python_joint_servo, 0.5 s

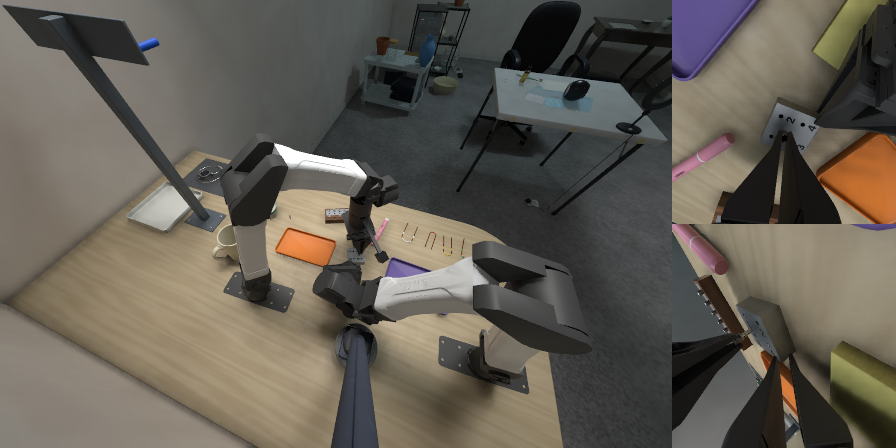R joints 88 18 129 -7 133 -36, 208 70 21, 70 44 -56, -59 -8 -80, 11. L joints 45 13 107 60 90 76, 245 50 48, -1 0 -100, -50 87 0, 6. Camera -90 22 636, 56 17 -81, 30 -96 0
right.servo_j([1.537, 0.319, 2.246, -0.117, 2.325, -0.630])
right.gripper.move(0.011)
left.servo_j([0.794, 0.223, 1.870, 1.054, 1.567, 1.319])
left.gripper.move(0.006)

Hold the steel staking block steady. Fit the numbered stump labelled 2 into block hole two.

right.servo_j([1.536, 0.319, 2.246, -0.123, 2.332, -0.636])
right.gripper.move(0.007)
left.servo_j([0.818, 0.222, 1.882, 1.048, 1.564, 1.398])
left.gripper.move(0.004)
